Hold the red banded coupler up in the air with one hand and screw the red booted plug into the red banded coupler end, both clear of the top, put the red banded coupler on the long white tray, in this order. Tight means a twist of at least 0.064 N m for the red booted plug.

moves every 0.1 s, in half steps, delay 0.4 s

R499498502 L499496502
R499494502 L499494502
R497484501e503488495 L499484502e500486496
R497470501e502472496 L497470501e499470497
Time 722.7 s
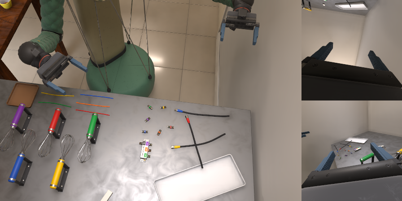C560 R438699385583507445445497416110e370771513 L589692424476507403596491475110e587751586

R497456501e502458496 L497454501e500458496
R499446502e501456489 L497446501e503454495
R499438502e499456484 L499438502e506450492
R499446502e499456488 L499444502e504452495
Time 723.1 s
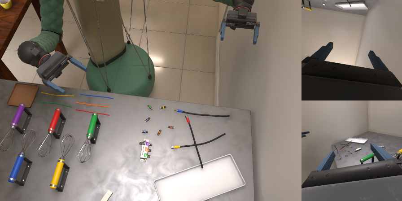C560 R438697385583507445445497416110e370771512 L589690424476507403596492475110e587750585

R497454501e501458494 L499454502e502458496
R497456501e502458496 L497456501e499458497
R499454502e503456497 L497454501e499456497
R499454502e503456497 L498452504e499456497
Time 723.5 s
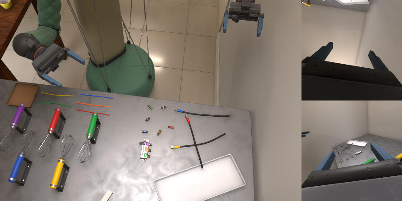C560 R438686385583507445445497416110e370761511 L589679424476507403596491475110e588741585

R499452502e503456495 L498452504e501454498
R497452501e503456495 L499452502e502454496
R497458501e503458497 L497456501e500456496
R497456501e503456497 L497454501e500456496
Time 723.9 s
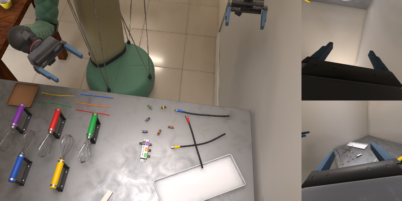C560 R438678385583507445445497416110e369752511 L589671424476507403596491475110e588732585

R498462504e504456502 L499462502e498458499
R498472504e505464504 L499474502e496466500
hold
hold
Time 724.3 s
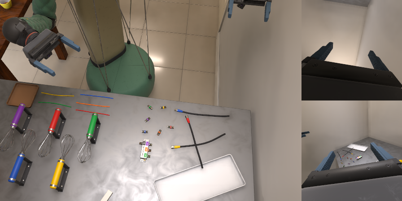C560 R438670385583507445445497416110e370743511 L589662424476507403596491475110e588722585

hold
hold
hold
R508504502498496504500 L483516485508502488493
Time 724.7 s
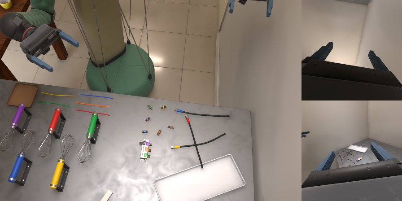C560 R438664385583507445445497416110e370736513 L589657425476507403596491475110e587716586

R518510499498492510495 L465540466516502474482
R528516495497490516500 L448564445525506461500
R531518495498488519490 L439580437531510452487
R536522494498486519500 L434586432535514448500
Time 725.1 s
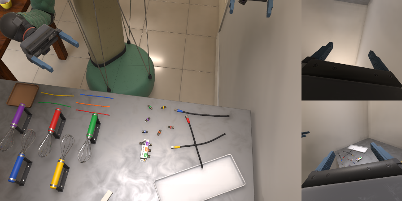C560 R438664385584507446446497416110e370736513 L589658424476507403596491475110e587716586

R541524497497484521495 L430592428536516446488
R547528498495480524500 L429592430538520447500
R550530497495478526495 L430592433539524450488
R552530497495478526500 L432590433540528450500e511458375
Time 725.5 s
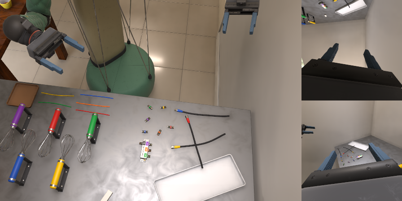C560 R444668384586516452453490412100e366735507 L578672413476531408589470467079e591713577

R552530497495478526495 L432588433541532455487
R554530498495476526500 L432588433542536457500
R550528497495474524496 L433588434541536459488
R547524499497476521500 L434586439541538464500
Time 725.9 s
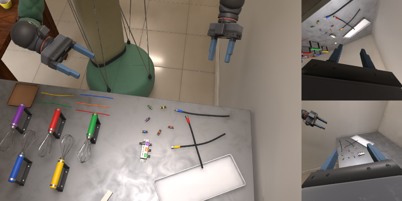C560 R454675383588529463468480407090e359732496 L564692397481562424568452444055e596706557

R542522500498478519497 L434584439541540468500e451452357
R538520500497480516500 L434582439544542472500e434452355
R532516502496482514500 L435580441542542475500e420450358
R528512502497486512500 L440570444540540479500e411450367
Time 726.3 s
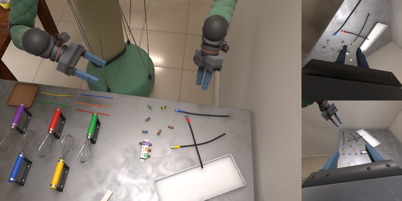C560 R465682381587543477488473405081e353728479 L550711382488586450536457417030e596696530

R522510501498488510497 L452560456533534485500
R519506502499490506500 L462544467525526489500
R515504505500492504500 L473528477519518493500
L487512490510510498500
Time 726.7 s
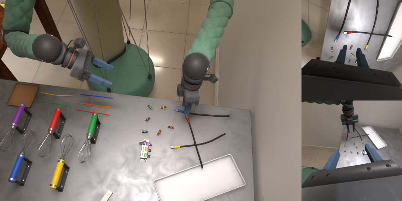C560 R472686381584553487504470405078e351724466 L537730369495598482502482402030e585686501

R503496503499498502500
hold
R501496503 L498496504
Re512504499
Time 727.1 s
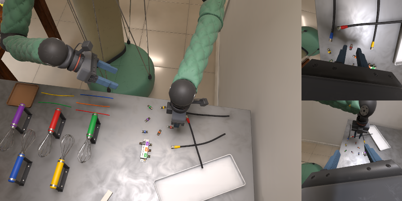C560 R476689380582556493512470405075e352722459 L530739362500600500484500401030e571679484

hold
hold
hold
hold
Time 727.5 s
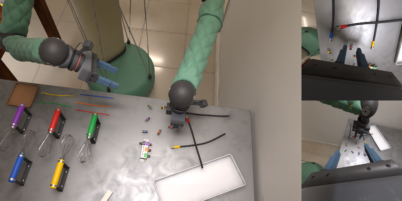C560 R476688381582557493512470405075e352722458 L530739362500600500483500401030e570678482

L501496503
hold
R500496504
R501494507 L500494504
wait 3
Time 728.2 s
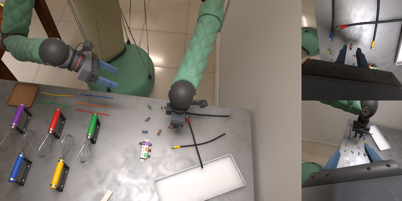C560 R476689380582557493512470405075e352722459 L530739362500600500484500401030e570678482

L488512503500498500500
L475530506
L468542507500498500500
L472544507500496500500
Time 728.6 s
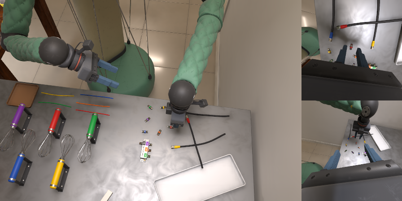C560 R476688381582557493512470405075e352722459 L530739362500600500484500401030e570678483

L481542507
L493536506e470516493
L499524502
L499518502
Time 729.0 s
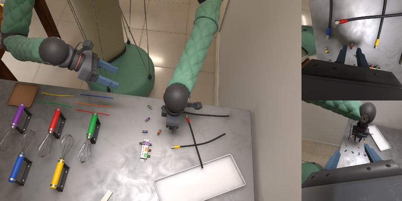C560 R476688381582557493512470405075e352722459 L525745362500600500485500401030e567680482

L499508502
hold
hold
hold
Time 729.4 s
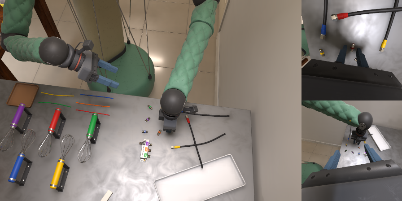C560 R476688381582557493512470405075e352722459 L524753363500600500486500401030e563684483

R501496503 L498500504500500500500
hold
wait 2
L498498504
L498496504500500500471
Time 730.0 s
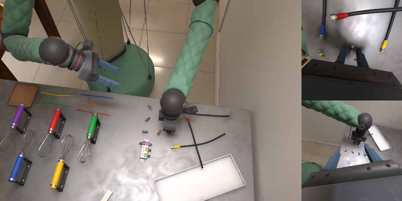C560 R476688381582557493512470405075e353722459 L524753362500600500486500401029e563684483

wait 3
L501490503
L501470503
L499444502496506498500
L497422505488528488500
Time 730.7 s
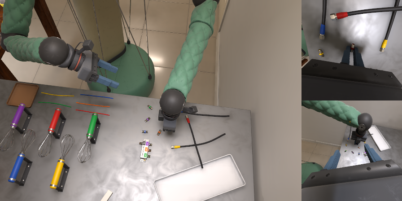C560 R476688381582557493512470405075e352722459 L523753362500600500486500401012e563684483

L496406509480552477500e547464504
L492400518477566469500e555456505
L483396523476570465500e555444499
L478392525479570460500e553428491
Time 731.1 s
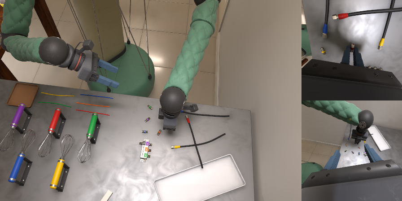C560 R476688381582557493512470405075e352722459 L523748362501600499485499401011e565682483

L478392525483570455500e547418484
L479394526488568450500e539408478
L479394526489564447500e532400473
R499496502 L480392524492562441500e523390469
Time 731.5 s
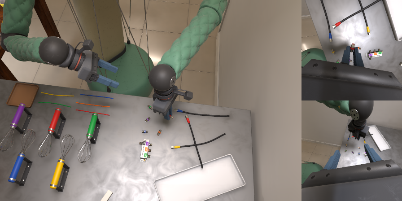C560 R476688381582557493512470405075e352722459 L521729365516597480445492417011e578673485

L480392524495558438500e514382465
L478388523497554435500e504374462
L480392524500548434500e493370462
L478388523502546428500e483362461
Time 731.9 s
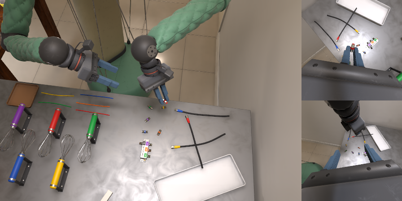C560 R476688381582557493512470405075e352722459 L517707370533584458412511453011e588655482

R503500503499498502495 L478388523503542427500
R522510501498490508500 L478388523506536426500
R543524498497476516488 L477390522506530424500e447350467
R565538492496462522500 L480402519508524431500e444372474
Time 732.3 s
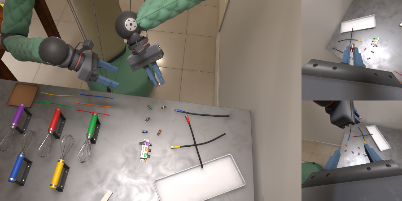C560 R476688381582557493512470405075e352722459 L513685374548564440415551488011e591628475

R578548492497452525480 L484418517507516442500e445392481
R589550493496446527500e571460374 L488434512504510458500e443396485
R589554493499444526481e592466382 L492458512503506470500e441410489
R589552493500440524500e610468390 L496474509500504485500e459444492
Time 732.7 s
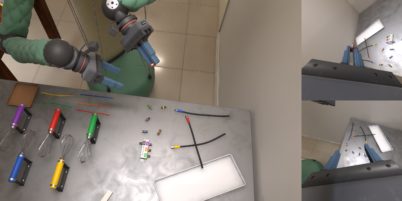C560 R479690381580559496518470406075e354720452 L509666378556542429446584508011e583597468

R592552492503438521492e626470399
R592554492507438519500e637472413 L500496504500500500500
R588556490508438517492e644472425
R586558491511436514500e650470437
